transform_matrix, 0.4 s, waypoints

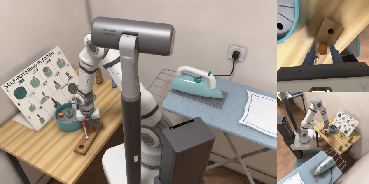R 380 201 54, -2 -1 -100, -22 -98 1, 40. Base. Camera -537 329 1107, 68 -29 -67, -40 -91 -1
matrix: 0.976 -0.219 -0.018 0.380 -0.219 -0.976 -0.011 0.201 -0.015 0.014 -1.000 0.054; gripper: 0.040
base: 0.000 0.000 0.000

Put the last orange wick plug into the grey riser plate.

matrix: 0.976 -0.219 -0.018 0.380 -0.219 -0.976 -0.011 0.201 -0.015 0.014 -1.000 0.055; gripper: 0.000
